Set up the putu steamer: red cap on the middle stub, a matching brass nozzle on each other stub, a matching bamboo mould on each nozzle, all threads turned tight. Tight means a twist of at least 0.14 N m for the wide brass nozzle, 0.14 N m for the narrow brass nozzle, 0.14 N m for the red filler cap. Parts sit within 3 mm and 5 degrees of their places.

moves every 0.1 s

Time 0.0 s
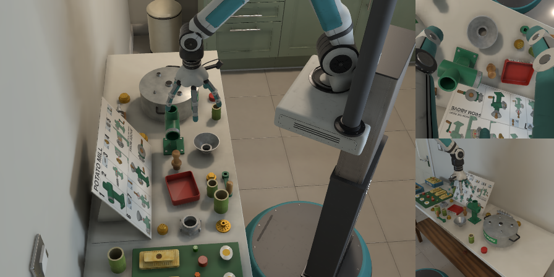C545 R488773571500600500452500413158t500410647i585472647m553573647r447573647l415472647e564642570

R502499500
R504501503t500504500i496501500m498497500r502497500l504501500
R507504507500499500500t500507500i493502500m496494500r504494500l507502500
R511508512500498501500t500510500i491503500m494492500r506492500l509503500
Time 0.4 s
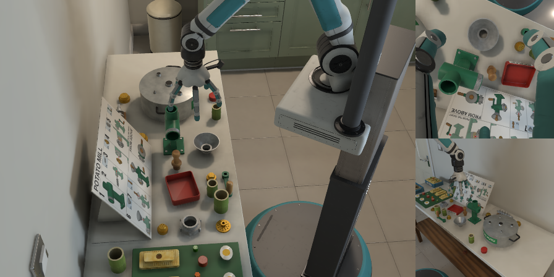C545 R490774573500600500453500412153t500416647i580474647m550568647r450568647l420474647e564642571

R515510516500498501500t500510500i491503500m494492500r506492500l509503500
R518513520500497500500t500508500i490503500m494492500r506492500l510503500
R519516523500496500500t500506500i490503500m494492500r506492500l510504500
R520518525500496500500t500505500i490504500m494491500r506491500l510504500
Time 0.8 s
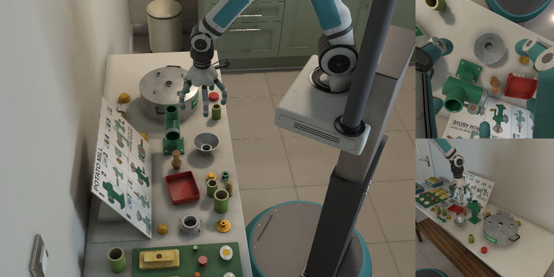C545 R497781581500600500457500410129t500426647i568478647m542558647r458558647l432478647e564642574

R520518527500497500500t500506500i490504500m494491500r506491500l510503500
R518519528500497500500t500507500i490504500m494491500r506491500l510503500
R517519529501496500500t500507500i490503500m493491500r507491500l511503500
R515519529501496500500t500508500i489503500m493491500r507491500l511503500
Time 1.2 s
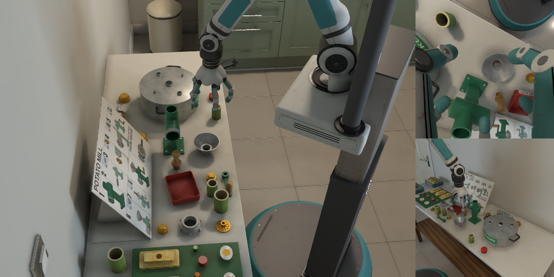C545 R504790594500600500462500407106t500435647i556482647m534547647r466547647l444482647e562643579

R514519529500496500500t500508500i489503500m493491500r507491500l511504500
R512520530500496500500t500509500i489504500m493491500r507491500l511504500
R511520531501496500500t500509500i489504500m493491500r507491500l511504500
R509519531501497500500t500509500i494502500m497495500r503495500l505502500
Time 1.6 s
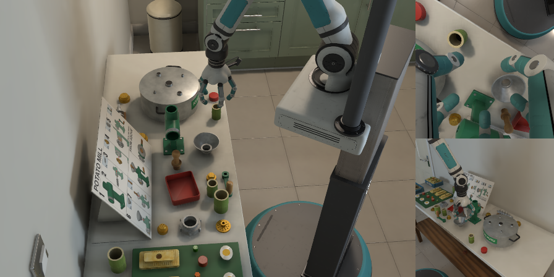C545 R509799607500600500468500405081t500446647i543486647m527537647r473537647l457486647e557647587

R508519531500497501500t500509500i494502500m497495500r503495500l506502500
R508520531500496501500t500510500i496501500m497496500r503496500
R507520531501496500500t500504499i498500499m499499499r501499499l502500499
R505519532501497500500t500504499i493502498m495494498r505494498l507502498
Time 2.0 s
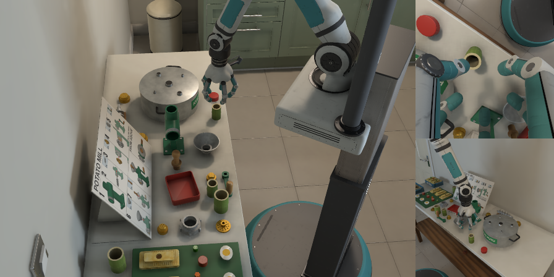C545 R511808620500600499473500404069t500455647i539487647m524533647r476533647l461487647e552653597

R503519532501497500500i499500500m499499500r501499500l501500500
R502519532500496500500t500504500
R500519532500496500500t500501500i501500500m501500500r499500500l499500500
R497519532501497500500t500504499i494502498m497495498r503495498l506502498
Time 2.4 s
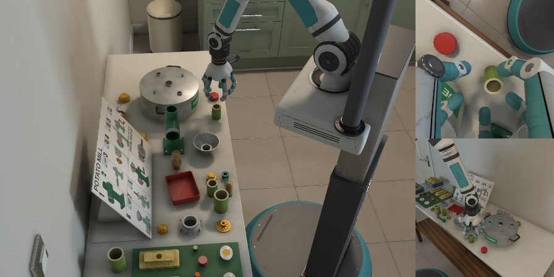C545 R511817635500600499478499402064t500458646i537488646m523531646r477531646l463488646e549662607

R495518531501497500500t500501500i501500500m501501500r499501500l499500500
R494518530i499500500m499500500r501500500l501500500
R493520530t500501501i503499501m502503501r498503501l497499501
R493520526
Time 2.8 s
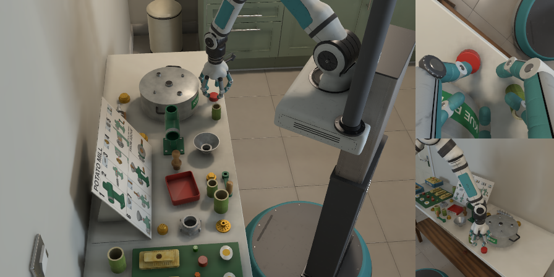C545 R508826648500600500480500402062t500460646i536488646m523531646r477531646l464488646e545672616

R495520520
R497518512
R499515506i501500500l499500500
R500509503
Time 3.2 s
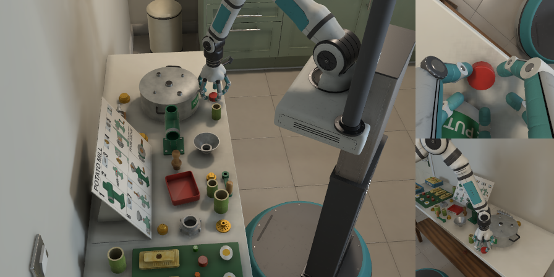C545 R506833653500600500480500402063t500460647i538488646m523532646r477532646l462488646e543680621

hold
R501500500
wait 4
R501498500
hold
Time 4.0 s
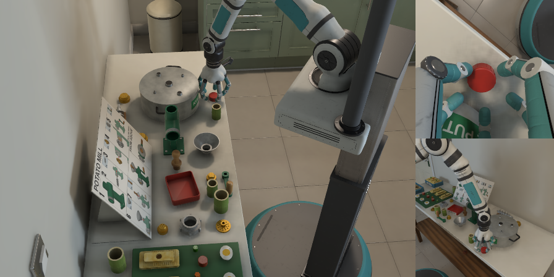C545 R506834653500600500480500402063t500460647i538488646m523532646r477532646l462488646e542681621

hold
Rt500501500
R501501502t500504500i497501500m498497500r502497500l503501500
R501504504t500502499m498498499r502498499
R500507504500499501500t500505498i492502498m495494498r505494498l508502498
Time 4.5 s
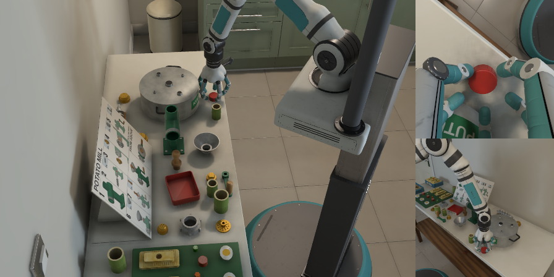C545 R506834654500600500480500402059t500463647i536488646m522530646r478530646l464488646e542682622

R500510501t500501500i499500500m499499500r501499500l502500500
R501512499500500500500i499500499m500499500r500499500l501500499
R501511500t500504500i495502499m497496499r503496499l505502499
R501508500t500500501i501500501m501501501r499501501l499500501
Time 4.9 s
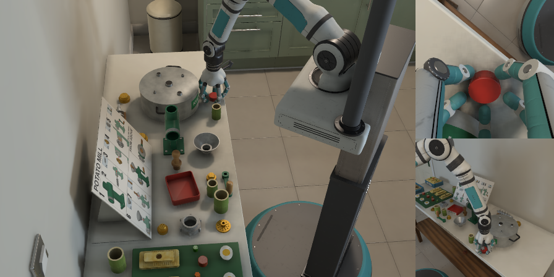C545 R506839654500600500481500402053t500465646i533489645m520528645r480528645l468489645e541686624

R501505500t500503499i496501499m498497499r502497499l504502499
Rt500497501i503499501m502502501r498502501l497499501
Rl497499501
Rt500496502i504499502m502503502r498503502
Ri504499502m503504502
Rt500498502i502499502m501502502r499502502l499500502
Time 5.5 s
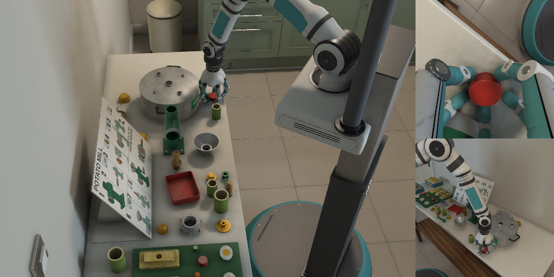C545 R506840655500600500480500402051t500466646i532490646m520527646r481527646l468489646e541686624

Rt500503501i498501501m498498501r501498501l503501501
Rt500504501i497501501r502497501
Rt500505500i496501500m497497500r502496500l505501500
R502505498t500506499i495501500m497496500r503496500l505502500
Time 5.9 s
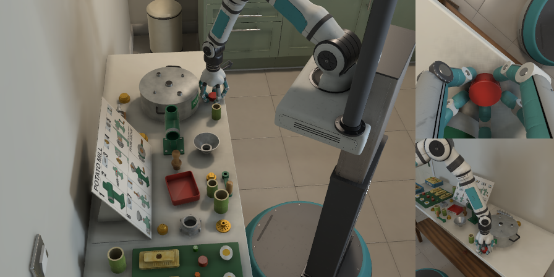C545 R506839655500600501480501402045t500469647i529491647m518525646r483525647l471491647e541686624

Rt500507499i495501500m497496500r503496500l505502500
Ri495501500m497496500r503496500l505502500
Ri496502500m497497500r503496500l505502500
Rt500501499i499501499m499499499r501499499l502501499
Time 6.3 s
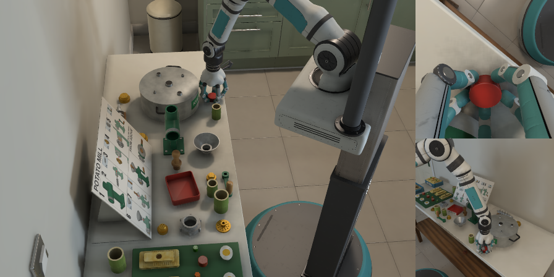C545 R506839654500600500481500402039t500473647i526491647m517522647r484522647l474491647e541686624

Rt500505498i495502497m496495497r504495497l506502497
Rt500508496i490503495m493492495r506491495l510504495
Rt500508497m493491496
R503502498l510503496
R503492498
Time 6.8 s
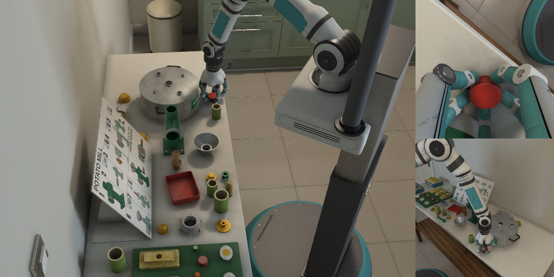C545 R506840655500600500481500402036t500474646i525491646m516522646r485521646l475492646e541686624

R502478498
R498460499
R495450499
R487447498
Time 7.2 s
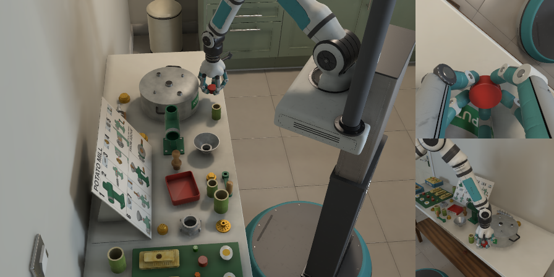C545 R505825654499600500481500402037t500474646i525491646m516522646r485521646l476492646e545675619

R477448496500497500500
R466454495500484500500
R458462494500470500500
R452470493500462499500
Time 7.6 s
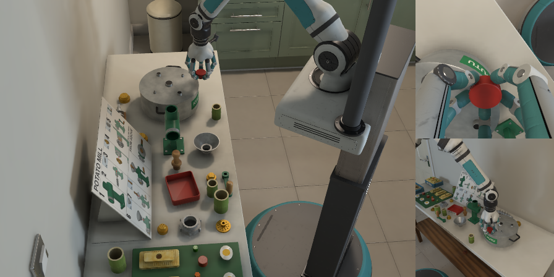C545 R491805652499600500504501400037t500474646i525491646m516522646r485521646l476492646e546667611

R449474492500459500500
R450477492499459500500
R453479493499462500500
R462483495500469501500
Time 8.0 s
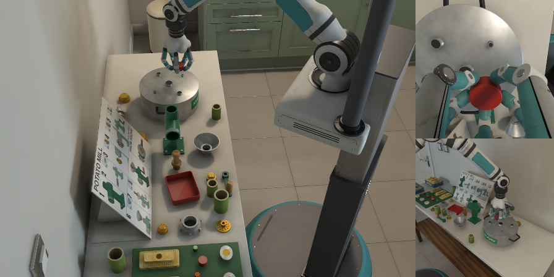C545 R469795649501600500560499420037t500475646i525490646m516522646r485521646l476491646e539671607

R473488496500478501500i492505497m495490495l508505496
R487493498500489501500
hold
hold
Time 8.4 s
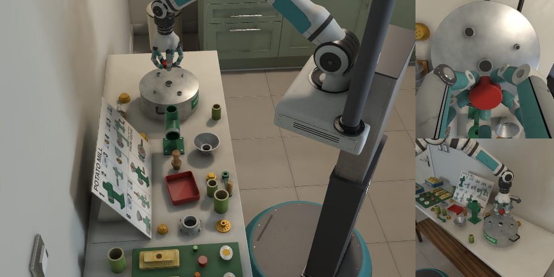C545 R461792647500600500575500434037t500475646i525491646m516522646r485521646l476492646e536674606

R502499501500500500500
hold
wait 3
R502499500
hold
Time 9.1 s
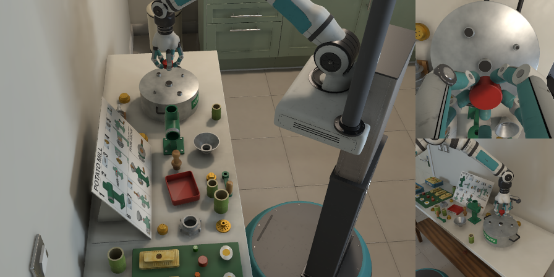C545 R461792648500600500575500434037t500475646i525491646m516522646r485521646l476492646e536674606

hold
hold
R502507500i492506496r505491496l508505496
R502516500
R501527499
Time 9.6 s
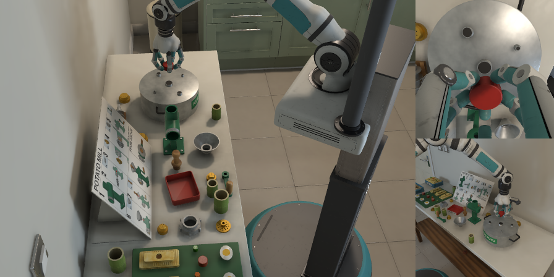C545 R461795648500600500575500434037t500475646i525491646m516522646r485521646l476492646e535675606

R501534499
R501532499
R501525500
R501517501
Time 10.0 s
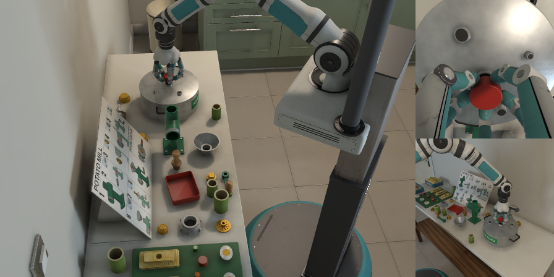C545 R461809647500600500575500434037t500475646i525492646m516522646r485522646l476492646e532683608

R502512500
R502507500500503501500
R502505500500507501500m495490495l507506496
R502503501500513500500
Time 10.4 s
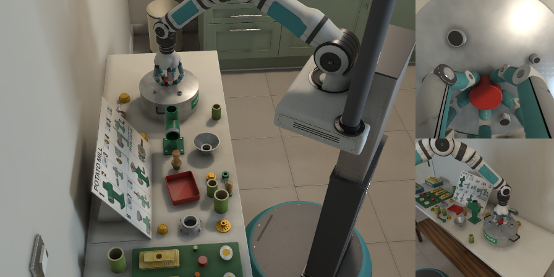C545 R461813647499600500572501431037t500475646i525491646m516522646r485522646l476492646e531685609

R502503500500520500500m494491495r505490495
R502501500500533500500
R502501500499546500500
R502501500499552500500
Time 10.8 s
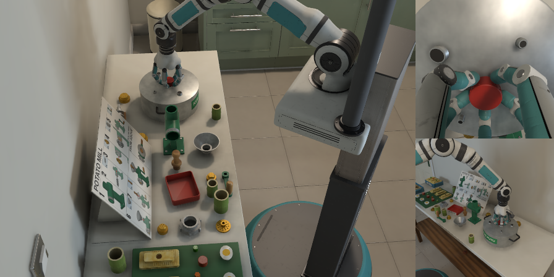C545 R461814648499600500532500405036t500475646i525491646m516522646r485521646l476492646e530686609

R502501500500553500500
R502501499500552499500
R502501499499552500500
R502501499499553500500
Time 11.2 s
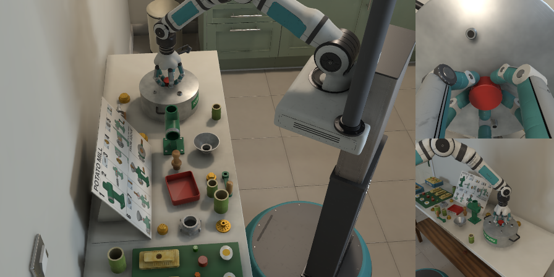C545 R461814648500600500465500406036t500475646i525491646m516522646r485521646l476492646e530686609

R502500499500553500500
R502500499500553500500
R502501499499553500500
R502500499499553500500
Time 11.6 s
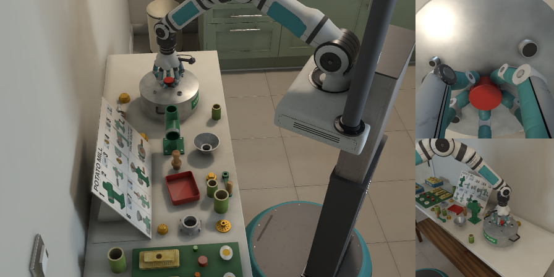C545 R461814648500600500409500460037t500475646i525491646m516522646r484521646l476492646e531686609

R501500499500553500500
R501500499500553500500
R501500499499552500500
R501500499499552500500
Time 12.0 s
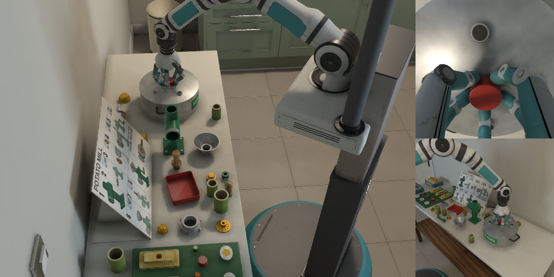C545 R461814647500600500411500546037t500475646i525492646m516522646r484522646l476492646e530686609

R501500499500553500500
R501500499500553500500
R501500500500552501500
R501500500500552501500
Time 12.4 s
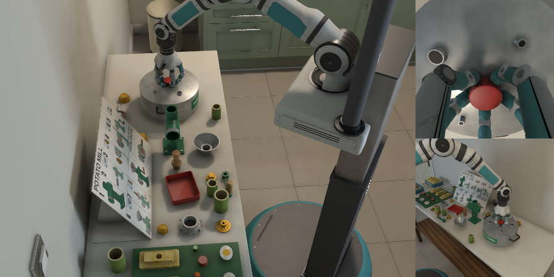C545 R461814647500600500470500595037t500475646i525492646m516522646r484522646l476492646e530686609

R501500500500552500500
R501500500500553500500
R501500500500553500500
R501500500500552501500
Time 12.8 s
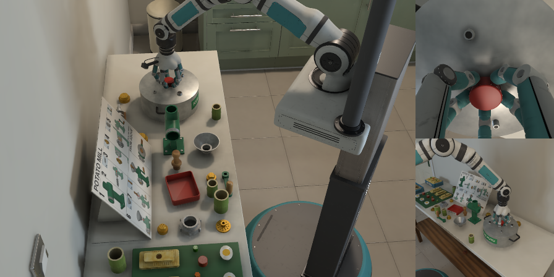C545 R461814647500600500547500588037t500475646i525492646m516522646r484522646l476492646e530686609

R501500500500552501500
R501499500499553500500
R501499500499553500500
R502500500500552500500
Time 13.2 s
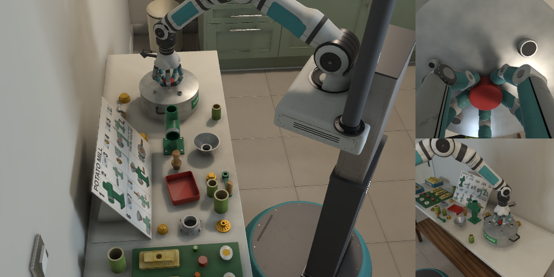C545 R461814647500600500593500538037t500475646i525492646m516522646r484522646l476492646e530686609

R502499500500552500500
R502499500500542500500
R502499500500522500500m493491496l507505497
R502499500
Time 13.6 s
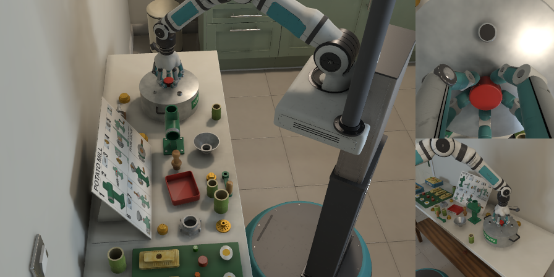C545 R461814647500600500596500471037t500475646i525492646m516522646r485522646l476492646e530686609

hold
hold
R502500500500498500500t500504498i496503498m496495497r503494498l504503498
R502500500500496500500t500501500i499500500m500499500r500499500l501500500
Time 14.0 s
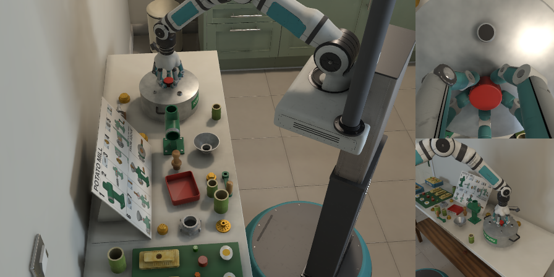C545 R461814647500600500596500472037t500475646i525491646m516522646r484522646l475492646e530686609

R502499500500495500500t500499500i501500500m501500500r500501500l499500500
R502500500500494500500i501500500m501501500r500501500
R502500500500491500500t500499500l499501500
R501499500500485500500i501500500m501501500r499501500l499501500
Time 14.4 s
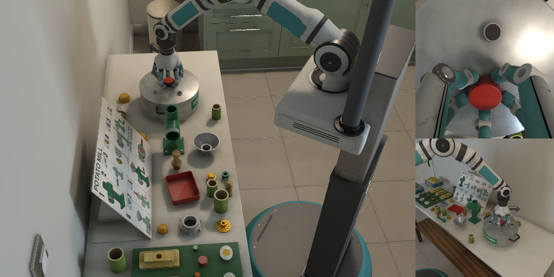C545 R461814647500600500598500481040t500473647i527491646m517523646r483523646l474491646e530686609

R501499500500470500500t500496500i504499500m503503500r497504500l495500500
R502499500500455500500t500493499i506498500m503504500r497505500l493499500
R502498500500448500500t500493499i505498500l495498500
R501498500500447500500t500497500i502499500
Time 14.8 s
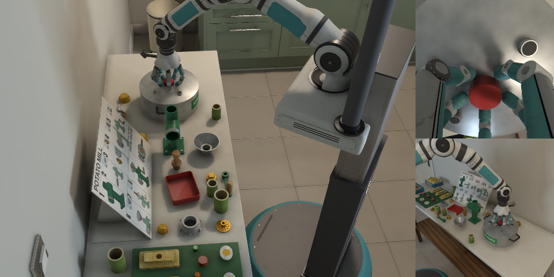C545 R461814647500600500588500548051t500466646i532489646m520527646r481527646l468490646e530686609

R501498500500448500500
R502498500500448500500
R502498500500447501500
R501499501500447501500
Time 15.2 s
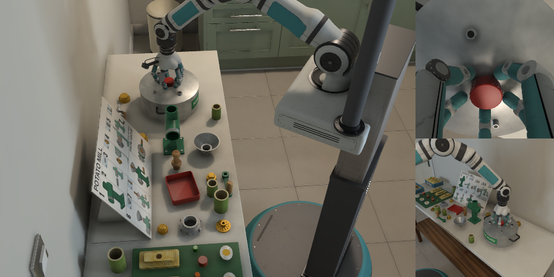C545 R461814647500600500527500596052t500466646i532489646m520528646r480528646l468489646e531686609

R501499501500447500500
R501499500500447500500
R502499500500448500500
R502498501500448500500
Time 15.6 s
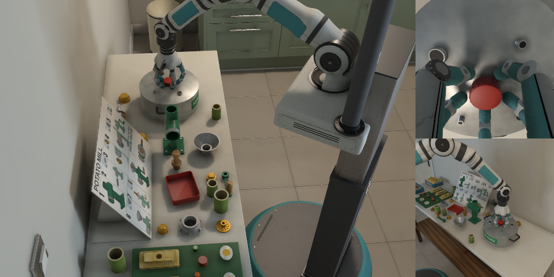C545 R462814647500600500450500587052t500466646i532489646m520528646r480528646l468489646e531686609

R501498501500447500500
R501498500500447500500
R501499500500447500500
R501499500500447500500
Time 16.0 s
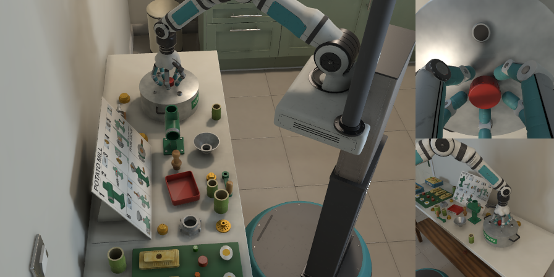C545 R461814647500600500406500534052t500466646i532489646m520528646r480528646l468489646e531686609

R502499500500448500500
R502498500501448500500
R501498501501447500500
R501499500500447500500
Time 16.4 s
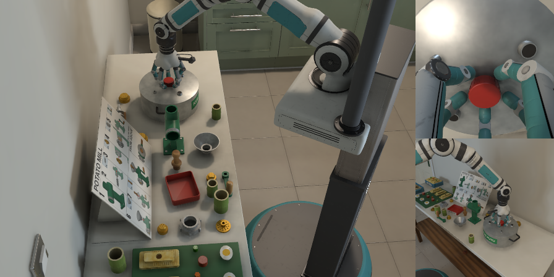C545 R461813647500600500415500448052t500466646i532489646m520528646r480528646l468489646e531685609

R501499500500447500500
R501499500500448500500
R501498500500448500500
R501499500500447500500
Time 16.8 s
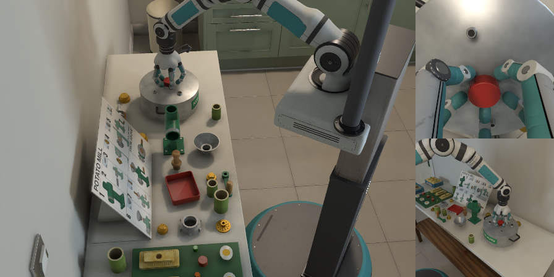C545 R461813647500600500477500403052t500466646i532489646m520528646r480528646l468489646e531686609

R501498500500447500500
R502499500500447500500
R502498500500447501500
R501498500500448501500
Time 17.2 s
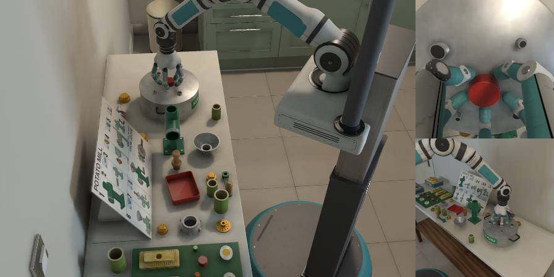C545 R461813647500600500554500416052t500466646i532489646m520528646r480528646l468489646e531685609

R501499501500458500500
R501500500500478500500
R502499500
hold
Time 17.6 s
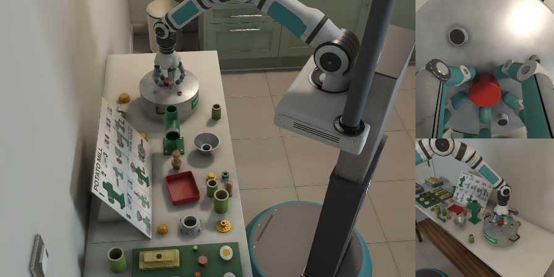C545 R461813647500600500576500435052t500466646i532489646m520528646r480528646l468489646e531685609

hold
R501499500500502500500t500503500i498501500m499498500r501498500l502501500
R501499500500504500500t500504500i496501500m498497500r502496500l504502500
R501499500500505500500t500504500
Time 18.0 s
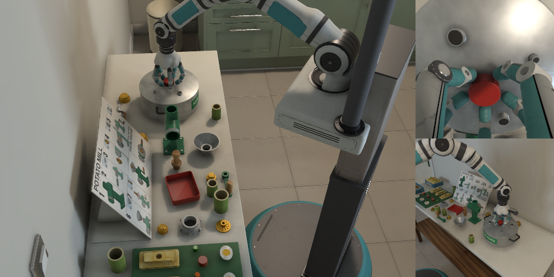C545 R461813647500600500573500432047t500469646i530490646m519526646r482525646l470491646e531685609

R501499500500505500500t500504500i496501500m498497500r502497500l504501500
R501499500500505500500t500504500i496502500m498497500r503497500l504501500
R502499501500508500500t500504500m498497500r503497500l504501500
R502499500500524500500t500499500i501500500m498497500r503497500l504501500
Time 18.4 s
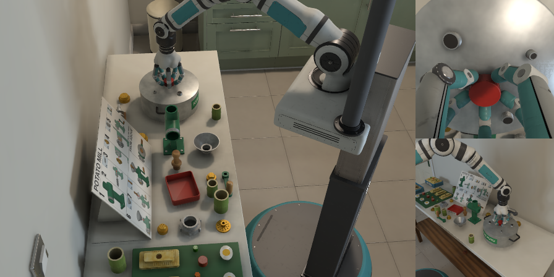C545 R461813647500600500567500426040t500472647i527491646m517523646r484523646l474492647e531685609

R502500500500542500500m497497500r499500500l501500500
R502500500500550500500t500502500i499501500m499500500r500499500
R502499501500552500500t500507498i494502498m497497498r503496498l506502497
R501499501500552500500t500510497i489504496m495494496r506491496l511503495
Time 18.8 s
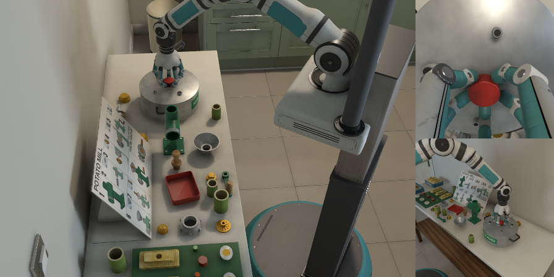C545 R461813647500600500494500400038t500473647i526492646m516522646r484522647l474492647e531685609

R501499500500552500500t500509496i490503496m495492496r507490495l513503495
R502499500500552500500m495492496l512502495
R502499500500552500500
R502499500500552500500
